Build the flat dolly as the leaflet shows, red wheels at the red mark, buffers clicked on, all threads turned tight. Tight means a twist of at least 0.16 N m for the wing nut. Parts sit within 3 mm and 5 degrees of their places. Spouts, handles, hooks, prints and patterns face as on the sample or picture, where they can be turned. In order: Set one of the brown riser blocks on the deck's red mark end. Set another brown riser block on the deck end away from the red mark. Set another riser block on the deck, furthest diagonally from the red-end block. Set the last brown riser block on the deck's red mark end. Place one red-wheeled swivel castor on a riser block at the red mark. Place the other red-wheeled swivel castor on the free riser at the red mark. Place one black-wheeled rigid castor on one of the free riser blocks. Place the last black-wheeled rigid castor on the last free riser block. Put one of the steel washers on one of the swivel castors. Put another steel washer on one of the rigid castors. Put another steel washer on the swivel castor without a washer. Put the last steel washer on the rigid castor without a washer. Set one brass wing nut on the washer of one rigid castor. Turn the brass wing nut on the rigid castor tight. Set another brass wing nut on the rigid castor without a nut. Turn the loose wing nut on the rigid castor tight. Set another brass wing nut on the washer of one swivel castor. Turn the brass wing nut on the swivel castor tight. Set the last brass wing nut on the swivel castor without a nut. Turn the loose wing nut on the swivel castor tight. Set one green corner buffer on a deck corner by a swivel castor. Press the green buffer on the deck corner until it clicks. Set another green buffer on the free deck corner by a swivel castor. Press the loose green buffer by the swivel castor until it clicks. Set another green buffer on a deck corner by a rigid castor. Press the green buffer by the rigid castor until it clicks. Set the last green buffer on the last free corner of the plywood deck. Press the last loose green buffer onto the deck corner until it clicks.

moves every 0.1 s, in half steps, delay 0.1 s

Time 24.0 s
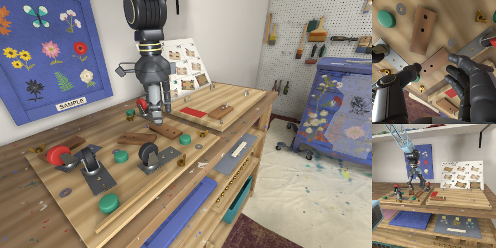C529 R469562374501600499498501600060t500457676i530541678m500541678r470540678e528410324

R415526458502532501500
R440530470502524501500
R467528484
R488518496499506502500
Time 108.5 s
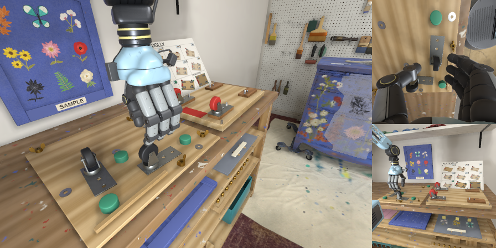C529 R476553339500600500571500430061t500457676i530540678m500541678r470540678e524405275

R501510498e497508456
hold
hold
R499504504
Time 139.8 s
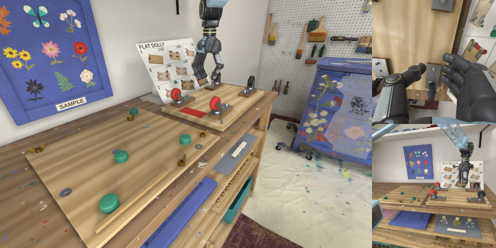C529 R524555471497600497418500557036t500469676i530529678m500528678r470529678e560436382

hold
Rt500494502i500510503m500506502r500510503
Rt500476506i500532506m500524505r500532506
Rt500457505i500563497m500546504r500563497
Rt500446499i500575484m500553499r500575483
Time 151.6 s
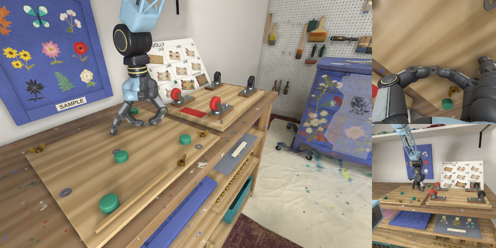C529 R461578389499600500402499480016t500478658i530608669m500517660r470611668e529424350

R509458504498502499500
R523440509498504499500
R545426517500508500500
R572416526500514500500
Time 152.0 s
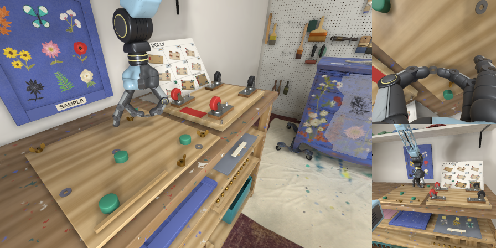C529 R463567390499600500402499482016t500478658i530601674m500517660r470611668e533419348

R596416533498518499500
R613422540498520499500
R623436544498522499500
R627454545498522499500
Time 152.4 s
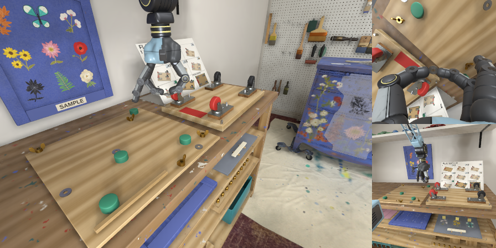C529 R484550396499600500400499494016t500478658i530601674m500517660r470611668e548406343

R629478546500522497500
R629504546500522497500
R624524545498522499500
R623544544498522499500
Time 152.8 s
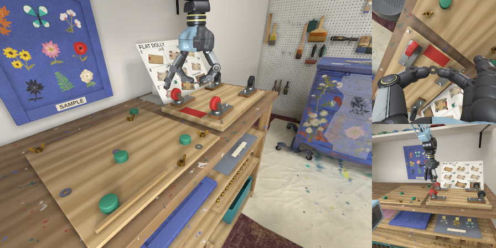C529 R510546405499600500401499511016t500478658i530601674m500517660r470611668e561399342

R613558540498520499500
R595564532500518497500
R572562526501514498500
R543552518501508498500
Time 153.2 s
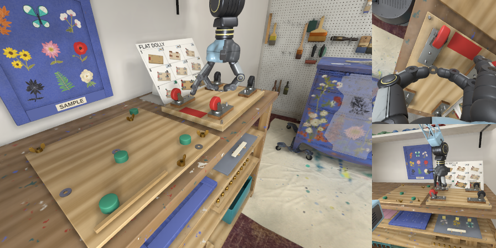C529 R532557413499600500403499524016t500478658i530601674m500517660r470611668e568402350

R525538510
R508524506
R503512502
R500506503
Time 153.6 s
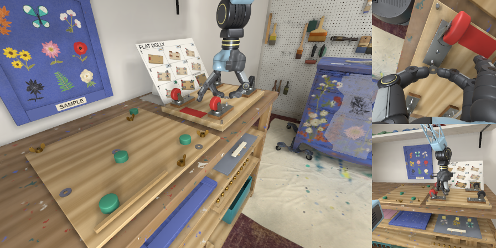C529 R537564414500600500404500527016t500478658i530601674m500517660r470611668e568405356

hold
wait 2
R500506500
R500508497
R500512497
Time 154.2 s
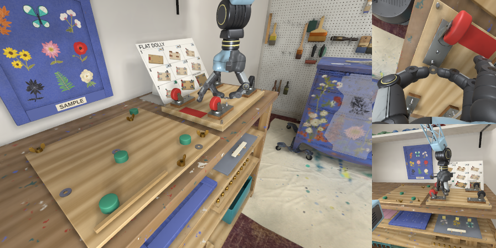C529 R537564414500600500404500527016t500478658i530601674m500517660r470611668e568405356

R500512497
R500512497
R500512497
R501512498
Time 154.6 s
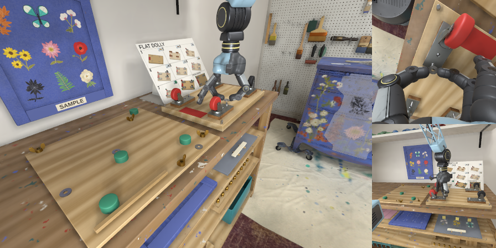C529 R537566413500600500404500527016t500478658i530601674m500517660r470611668e567406356

R500510500
R500508503
R500508503
R500512503
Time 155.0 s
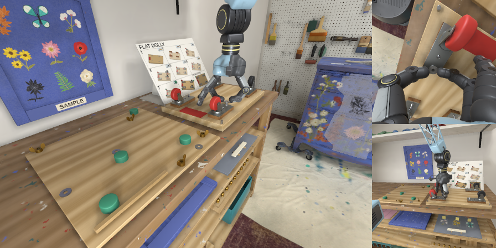C529 R537567412500600500404500527016t500478658i530601674m500517660r470611668e567406357

R500514503
R500516503
R500514503
R500514503
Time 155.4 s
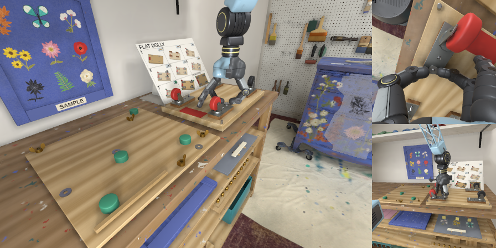C529 R537569412500600500404500527016t500478658i530601674m500517660r470611668e567408358

R499512502
R499510502
hold
R500504503
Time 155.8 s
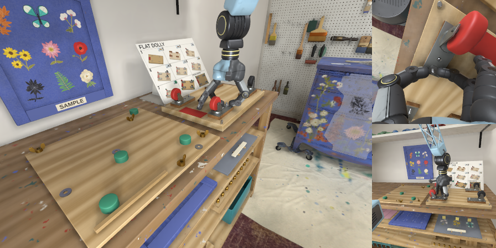C529 R537571412500600500404500527016t500478658i530601674m500517660r470611668e566409359

hold
Ri500499500m500495498
Rt500501499m500498499
Rt500499500i500501500m500501500
Ri500501500
Rt500499500
Rt500498500m500502500
Rt500496500m500504500
Rt500492500i500505497m500508500r500503498
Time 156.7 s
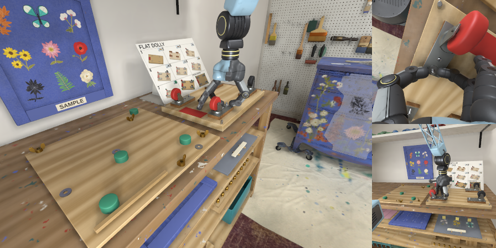C529 R537571412500600500404500527018t500477658i530601674m500518660r470611668e566409359

Rt500491501i500514491m500508500r500508494
Rt500492501i500515490r500511491
Rt500494500i500515489r500510492
Ri500512491r500505496
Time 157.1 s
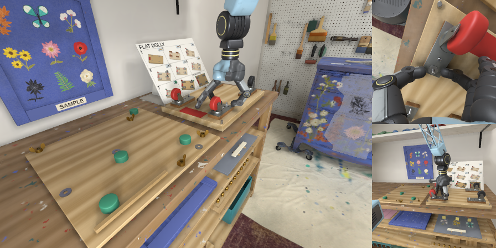C529 R537571412500600500404500527033t500469658i530611667m500526660r470617664e566409359

Ri500509493r500505496
R500500503t500496500i500506495r500504496
R500496503t500501500i500502498
R497480500r500503497
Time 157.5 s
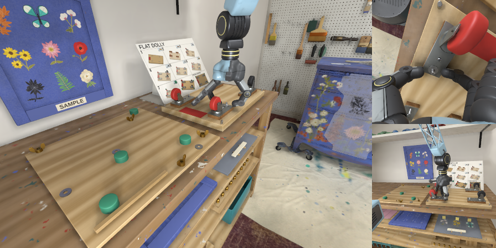C529 R537571412500600500404500527038t500466657i530624658m500526660r470622660e566409359

R492462497
R476440488500496500500t500503500
R457428475498490499500
R429424458498484499500t500503500i500502498m500497499r500503497
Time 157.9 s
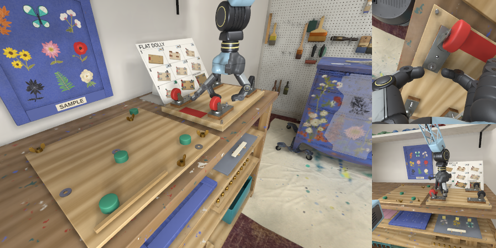C529 R535563411499600500403499526036t500467657i530622659m500526660r470621660e567404354

R406428442500478500500t500501500i500503497m500501500r500504496
R390442430500474500500m500499500
R383460426498474499500t500502500i500504496m500501500r500503497
R381482426498474499500i500505496
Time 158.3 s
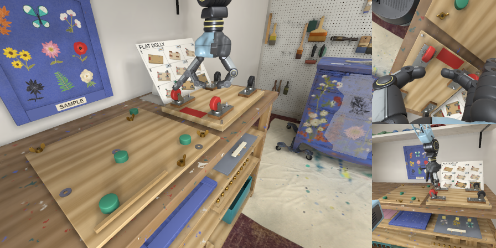C529 R517548399499600501401499511034t500469658i530621660m500526660r470620661e565396340

R379496425500472500500
R380504424499472502500i500503497r500503497
R380512424499472502500r500503497
R381526426499472502500r500503497
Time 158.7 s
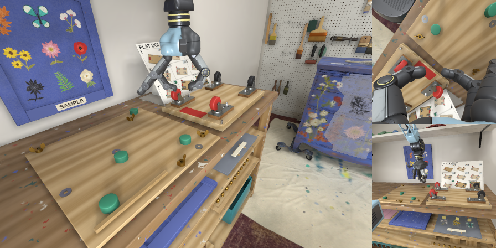C529 R492545383500600500400500492032t500470658i530625657m500526660r470619662e557397334

R379542425498472499500r500503497
R379560425500474500500
R382574425499474502500e395550461
R393580433499476502500
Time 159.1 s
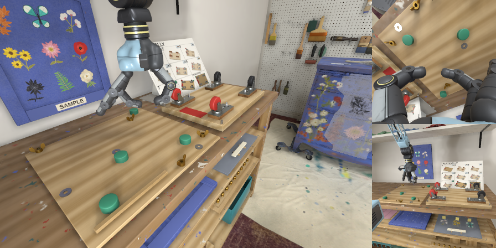C529 R467553367501600500404501472032t500471658i530625657m500526660r470616664e542403332

R408578443499478502500r500506495
R435568460500484503500
R460556474500490503500
R481536489r500505496
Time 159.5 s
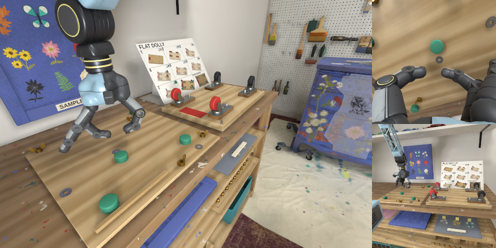C529 R448568354501600500409501458032t500471658i530625657m500526660r470617664e526415332

R493520500r500505496
R501508506r500505496
R502504504r500504496
Rr500503497
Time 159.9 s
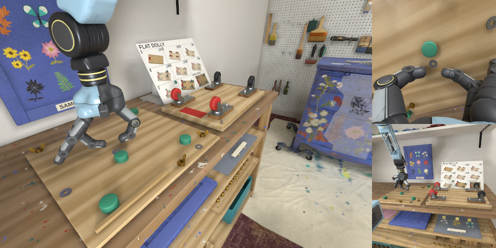C529 R445573352500600500410500456032t500471658i530625657m500526660r470622660e523418332

hold
hold
R503510502
R507518500500498500500
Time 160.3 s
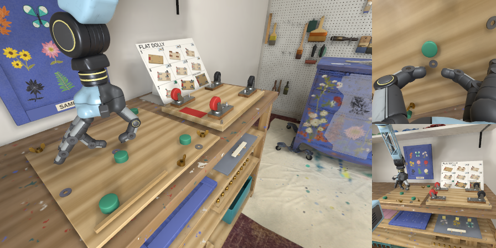C529 R445573352500600500410500456032t500471658i530625657m500526660r470624657e523418332

R507524500
R504522501
R502520501
R500518503
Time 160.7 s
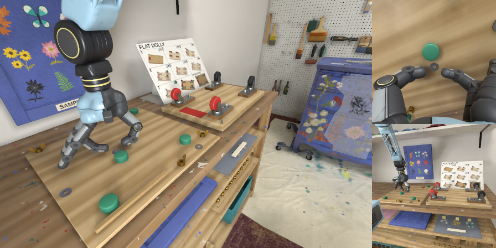C529 R446577352500600500411500455032t500471658i530625657m500526660r470624657e522420333

R500512503
hold
hold
hold
R502504501
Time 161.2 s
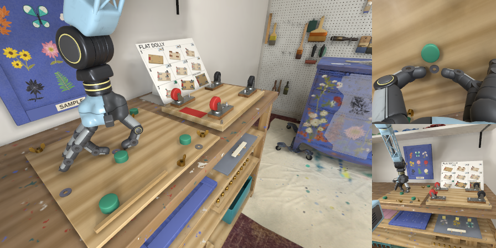C529 R446579352500600500411500455032t500471658i530625657m500526660r470624657e521421333

hold
R500506503
R500506503
hold
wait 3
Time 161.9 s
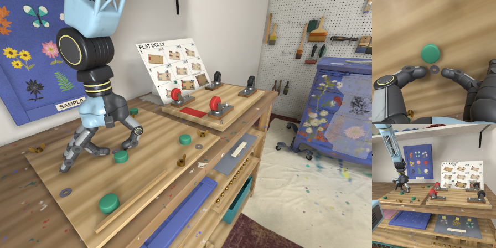C529 R446579352500600500411500455032t500471658i530625657m500526660r470624657e520421333

R500504503
hold
R500506503
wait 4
Rt500503500m500498500
Rt500505500m500496500
R502506501
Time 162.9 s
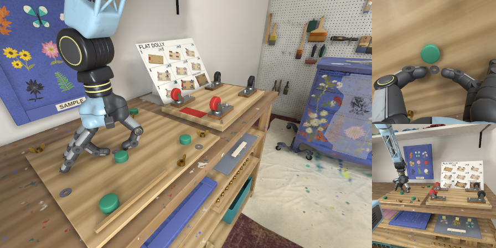C529 R446580352500600500411500455031t500472657i530625657m500526660r470624657e520422334

Rt500504500m500496500
Rm500496501
R499504502t500502501m500496501
Rt500503501m500496501
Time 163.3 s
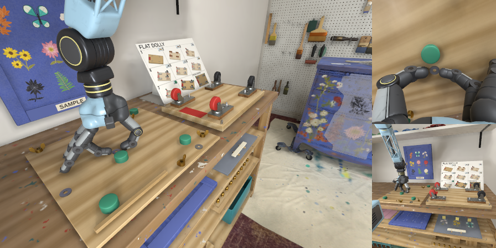C529 R446580352500600500411500455022t500476657i530625657m500521660r470624657e520422334

Rt500504500m500495500
Rt500504500m500495500
Rt500504500m500495500
Rt500500499i500499501m500498499
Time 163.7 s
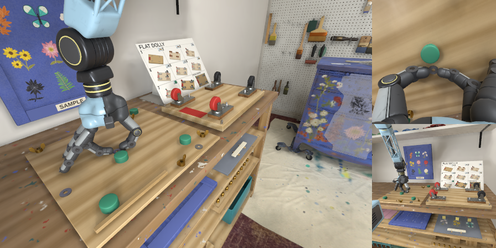C529 R446579352500600500411500455015t500478658i530625657m500516660r470624657e520422333

R502504501t500502498i500494505m500495497r500494505
Ri500493506r500493506
Rt500503499i500493506m500495498r500493506
Ri500492506r500492506
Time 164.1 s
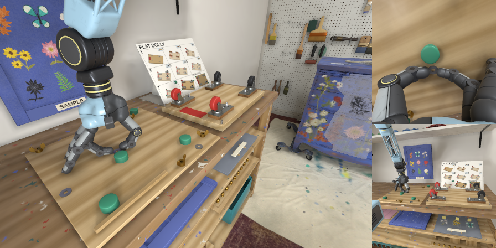C529 R446580352500600500411500455015t500478658i530620661m500516660r470620661e520422333

Ri500492506r500492506
hold
R502502504i500492506r500492505
R502498504i500492505r500492505
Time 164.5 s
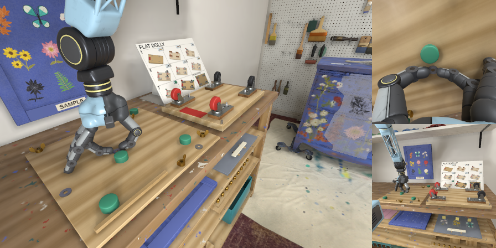C529 R446579352499600500411499455014t500478658i530615665m500516660r470614665e521421334

R504494505i500492505r500492505
R507492507i500492505r500492505
R516488516500502497500i500492505r500492505
R535472530500506497500i500492505r500493504
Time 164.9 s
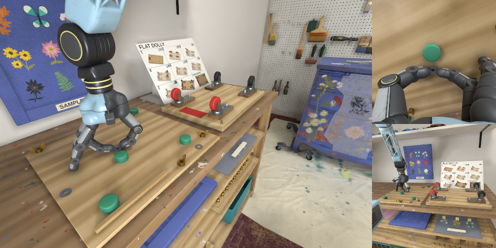C529 R447577353499600500411499455014t500478658i530607670m500516660r470606670e522420334

R556452549500510500500
R578432567500514500500
R596420582500518500500
R606418589498520499500
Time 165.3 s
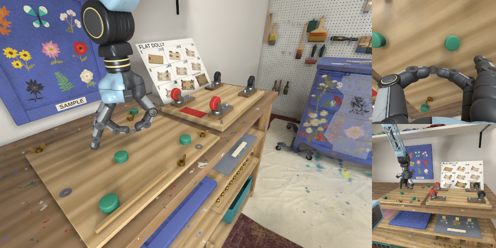C529 R460566363499600500407500463014t500478658i530601674m500516660r470601673e531413335

R610424591498520499500
R610440594498518499500
R610460591500518497500
R610480591500520497500
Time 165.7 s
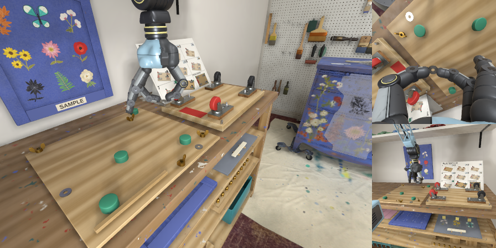C529 R482551382499600500403499476014t500478658i530601674m500516660r470601673e550402337

R608494590500520497500
R610502594498520499500
R608504593500520500500
R609504591501520498500
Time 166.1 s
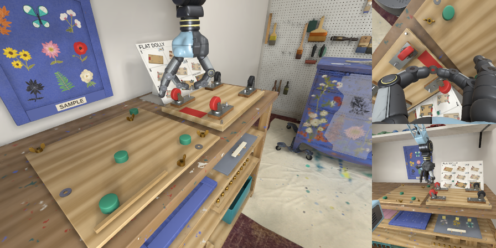C529 R505548400499600500400499490014t500478658i530601674m500516660r470601673e560400343

R608502590500518497500
R608502593500518497500
R608504593501520498500
R609506591501520498500
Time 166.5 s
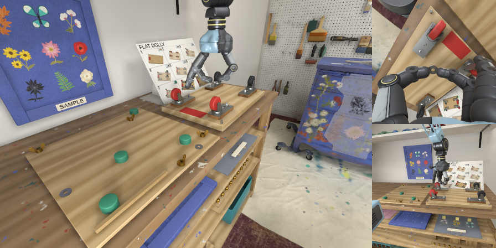C529 R528548419500600500400500504014t500478658i530601674m500516660r470601673e569402351

R607510592500518500500
R608522593500518500500
R605536588501518498500
R593548580501518498500
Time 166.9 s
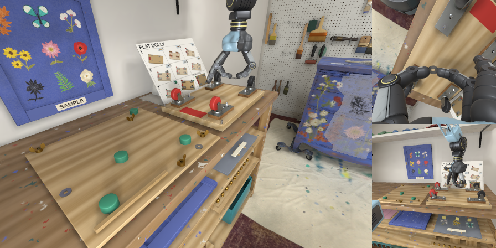C529 R550551438499600499402500517014t500478658i530601674m500516660r470601673e577407361

R575554567501514498500
R554552548501510498500
R533542530
R514526515502502501500
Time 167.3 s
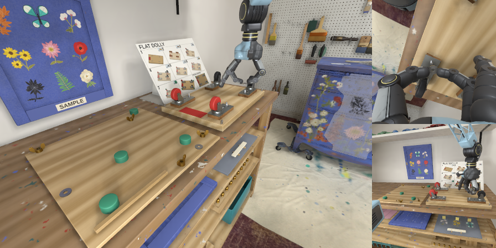C529 R564561449500600499404500527014t500478658i530601674m500516660r470601673e582416372

R504512508
hold
R498504503
hold
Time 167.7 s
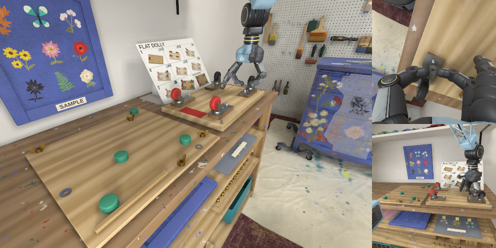C529 R565563450499600500404499527014t500478658i530601674m500516660r470601673e583418375

R500504503
R499504502
R500506500
R498510499
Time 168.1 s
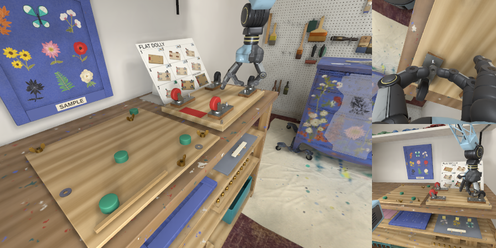C529 R565564450499600500404499527014t500478658i530601674m500516660r470601673e583418375

R498512499
R497510498
R498510499
R498510499500500497500
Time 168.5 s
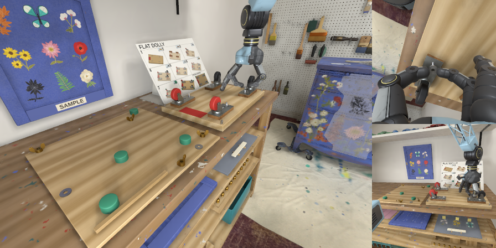C529 R565565449499600500404499527014t500478658i530601674m500516660r470601673e583418375

R498512499
R497510500
R500508503
R500508503
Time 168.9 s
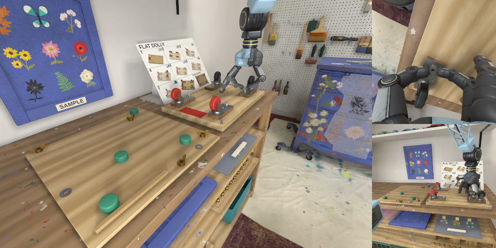C529 R565567448501600500404501527014t500478658i530601674m500516660r470601673e581419375

R500510503
R500510503
R499512504
R499514504
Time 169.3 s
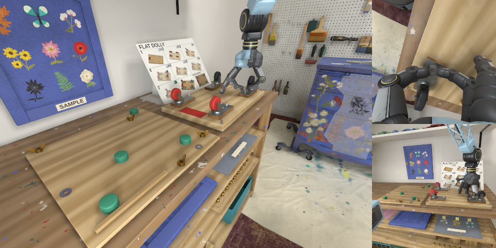C529 R565568448501600500404501527014t500478658i530601674m500516660r470601673e581419376

R500516503
R500514503
R500514503
R500512503
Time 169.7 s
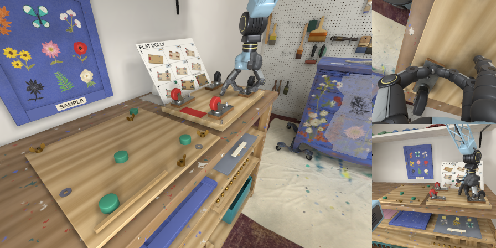C529 R565571448501600500404501527014t500478658i530601674m500516660r470601673e581420377

hold
hold
R499504504m500496498
Rt500501499m500498499
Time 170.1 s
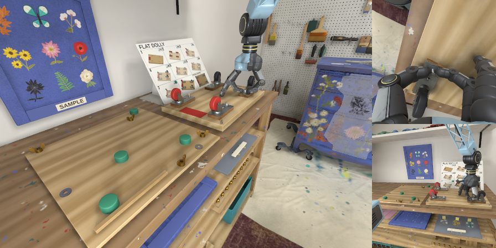C529 R565571448501600500404501527014t500478658i530601674m500516660r470601673e581421377

Rt500499500m500501500
hold
Rt500499500
Rt500498500m500502500
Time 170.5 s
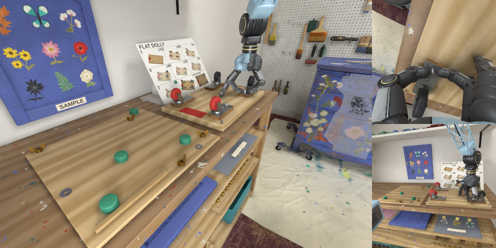C529 R565571449501600500404501527016t500477658i530601674m500517660r470601673e581421377

Rt500497500m500504500
Rt500494500i500506497m500508500r500506497
Rt500493500i500514491m500509500r500514491
Ri500516490r500516490
Ri500514490r500516489
